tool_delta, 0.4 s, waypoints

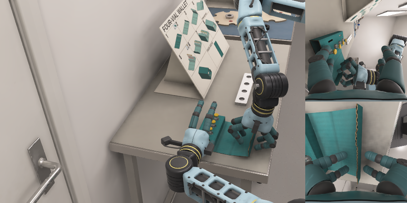R 226 760 826, -17 98 8, 90 19 -39, 32, tips 19 -24 109, 19 24 109, -19 23 110, -19 -24 109. L 99 669 822, 39 8 92, 4 -100 7, 112, tips 19 66 131, 19 -66 131, -19 -66 131, -19 66 131. Base. Camera 765, -5 57 82, 100 8 0

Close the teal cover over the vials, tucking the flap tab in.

R500500504508500500501t500500500i500500500m500501500r500500500 L499490500501500499500t500500500i500475485m500475484r500500500 B500500500
